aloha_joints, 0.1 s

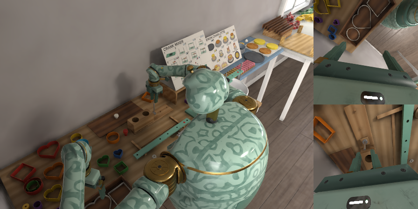R joints 95 24 -107 52 -107 92 95, 616 -237 975, 1 0 -100, -100 9 -1, 28. L joints 91 103 -69 137 -122 127 -70, 256 416 1118, 0 1 -100, -86 -50 0, 110. Torso joints 371. Base. Camera -269 556 1943, 56 -52 -65, -68 -74 0
[1.591, 1.804, -1.200, 2.387, -2.125, 2.210, -1.220, 1.00, 1.666, 0.413, -1.859, 0.910, -1.867, 1.598, 1.661, 0.25, 0.371, 0.000, 0.000, 0.000]

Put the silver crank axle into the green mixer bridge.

[1.591, 1.803, -1.199, 2.386, -2.125, 2.210, -1.220, 1.00, 1.617, 0.393, -1.854, 0.851, -1.864, 1.561, 1.642, 0.20, 0.371, 0.000, 0.000, 0.000]
